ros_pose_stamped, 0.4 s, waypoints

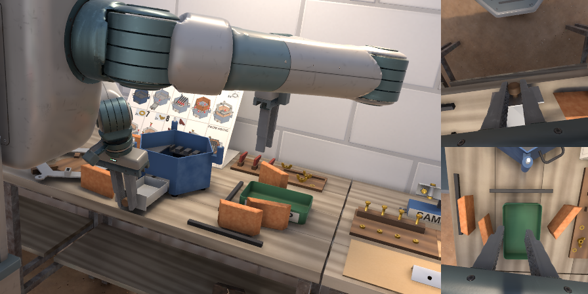R 600 -310 190, 0 0 -100, 99 -10 0, 39. L 359 -42 41, 27 0 -96, -1 100 0, 21. Base. Camera -499 -587 589, 88 32 -35, 38 -92 11
right_pose: {position: {x: 0.5995, y: -0.3104, z: 0.1896}, orientation: {x: -0.742, y: -0.670, z: 0.000, w: 0.001}}
right_gripper: {position: 0.0395}
left_pose: {position: {x: 0.3594, y: -0.0415, z: 0.0408}, orientation: {x: -0.005, y: 0.990, z: 0.001, w: 0.138}}
left_gripper: {position: 0.0208}
base: {forward: 0.0000, left: 0.0000, turn_left: 0.000}

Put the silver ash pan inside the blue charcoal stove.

right_pose: {position: {x: 0.5995, y: -0.3104, z: 0.1896}, orientation: {x: -0.742, y: -0.670, z: 0.001, w: 0.001}}
left_pose: {position: {x: 0.4383, y: -0.0411, z: 0.0400}, orientation: {x: -0.005, y: 0.990, z: 0.001, w: 0.141}}
left_gripper: {position: 0.0110}
base: {forward: -0.0001, left: 0.0000, turn_left: 0.000}
